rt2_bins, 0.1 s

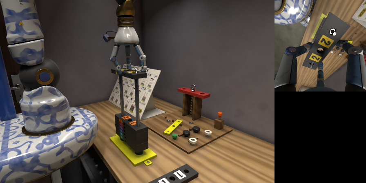R 339 -56 328, -2 -1 -100, 100 -5 -2, 80, tips 0 -31 149, 44 29 148, -52 32 150. Base. Camera 21 -615 431, 52 81 -28, 84 -54 -3

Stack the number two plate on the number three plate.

0 128 128 121 128 128 128 138 128 128 128 128 128 128 128 128 128 128 128 128
